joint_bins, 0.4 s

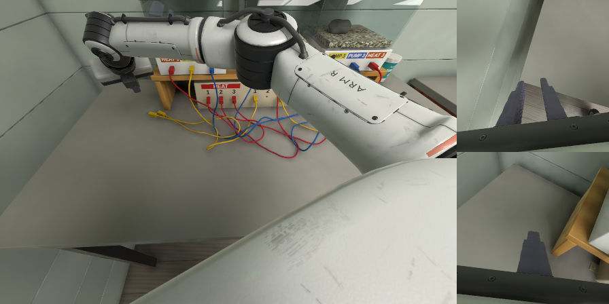R joints 98 -3 -101 47 69 -61 58, 743 10 121, 68 1 -73, 2 -100 0, 0. L joints 149 79 -118 118 99 -95 37, 416 380 215, 38 0 -93, 0 -100 0, 30. Torso joints 389. Base. Head -27 51. Camera 138 -34 416, 56 -29 -78, -45 -89 0

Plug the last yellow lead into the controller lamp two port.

104 126 115 107 121 162 122 1 128 128 128 128 128 128 128 61 127 128 128 128 128 128
